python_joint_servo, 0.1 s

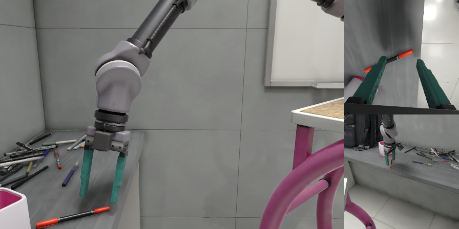R joints -44 65 26 82 -40 33 -59, 547 537 45, -1 23 -97, -75 -65 -14, 57. Camera 8 790 350, 75 -63 -23, -64 -77 0
arm.servo_j([-0.775, 1.136, 0.448, 1.429, -0.707, 0.570, -1.026])
arm.gripper.move(0.057)

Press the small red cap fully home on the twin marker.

arm.servo_j([-0.779, 1.160, 0.470, 1.383, -0.764, 0.657, -1.185])
